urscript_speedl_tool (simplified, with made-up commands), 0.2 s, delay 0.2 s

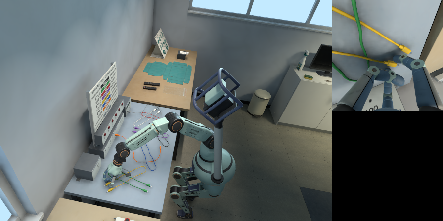R -235 1223 806, -30 92 -27, -68 -40 -61, 33, tips 0 27 108, 20 11 147, -19 11 147. Base. Camera 1236, 6 61 79, 100 -10 0

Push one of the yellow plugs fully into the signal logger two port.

speedl(in_tool([0.000, 0.000, 0.000, 0.00, 0.00, 0.00]), a=5)
rq_move(248)
set_thumb([0.000, 0.000, 0.000])
set_index([-0.031, -0.020, -0.013])
set_middle([0.033, -0.017, -0.015])
set_base([0.000, 0.000, 0.00])
